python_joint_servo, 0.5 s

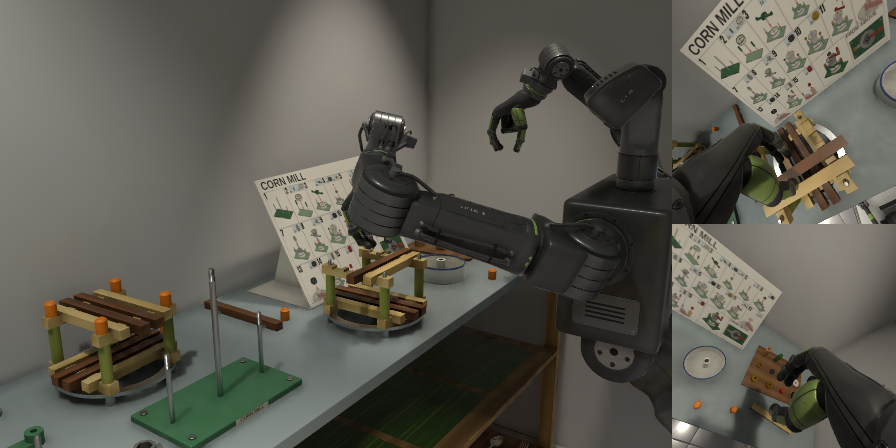R joints 136 64 -85 111 97 -104 52, 383 -293 305, -1 0 -100, 100 -10 -1, 33, tips 15 23 125, 24 70 125, 6 70 125, -10 41 66, -21 39 59. L joints 113 39 -89 98 97 -96 59, 456 154 169, -38 1 -93, -93 -2 38, 29, tips 15 -25 125, 23 -69 126, 7 -69 125, -10 -41 65, -22 -39 60. Torso joints 259. Base. Camera -255 1211 545, 59 -76 -26, -79 -61 -2
right.servo_j([2.379, 1.121, -1.489, 1.939, 1.686, -1.808, 0.907])
right.gripper.move(0.033)
right.move_thumb(0.015, 0.023, 0.125)
right.move_index(0.024, 0.070, 0.125)
right.move_middle(0.006, 0.070, 0.125)
right.move_ring(-0.010, 0.041, 0.066)
right.move_little(-0.021, 0.039, 0.059)
left.servo_j([1.980, 0.688, -1.560, 1.711, 1.687, -1.676, 1.034])
left.gripper.move(0.029)
left.move_thumb(0.015, -0.025, 0.125)
left.move_index(0.023, -0.069, 0.126)
left.move_middle(0.007, -0.069, 0.125)
left.move_ring(-0.010, -0.041, 0.065)
left.move_little(-0.022, -0.039, 0.060)
torso.move(0.259)
base.move(0.000, 0.000, 0.000)

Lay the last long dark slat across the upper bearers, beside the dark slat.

right.servo_j([2.377, 1.124, -1.490, 1.944, 1.685, -1.806, 0.908])
right.move_thumb(0.015, 0.023, 0.124)
right.move_little(-0.021, 0.038, 0.059)
left.servo_j([1.996, 0.722, -1.514, 1.493, 1.728, -1.709, 0.497])
left.gripper.move(0.032)
left.move_thumb(0.015, -0.023, 0.125)
left.move_index(0.023, -0.070, 0.126)
left.move_middle(0.007, -0.071, 0.125)
left.move_ring(-0.010, -0.041, 0.066)
left.move_little(-0.021, -0.039, 0.060)
torso.move(0.260)
